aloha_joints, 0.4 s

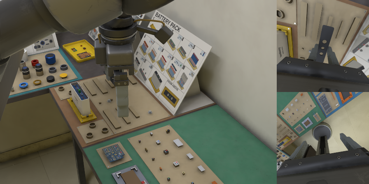R joints 120 18 -95 131 -74 24 -154, 372 -107 458, 0 0 -100, 0 -100 0, 110. L joints 54 72 -95 81 -49 -5 29, 365 600 76, 1 1 -100, 94 35 1, 30. Torso joints 921. Base. Camera 350 -723 868, 8 83 -55, 99 -10 -1
[0.945, 1.256, -1.661, 1.417, -0.858, -0.093, 0.498, 0.28, 2.091, 0.307, -1.657, 2.293, -1.285, 0.418, -2.686, 1.00, 0.921, 0.000, 0.000, 0.000]

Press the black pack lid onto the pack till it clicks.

[0.901, 1.384, -1.640, 1.868, -0.889, -0.309, 0.742, 0.20, 2.090, 0.307, -1.658, 2.293, -1.285, 0.417, -2.688, 1.00, 0.920, 0.000, 0.000, 0.000]
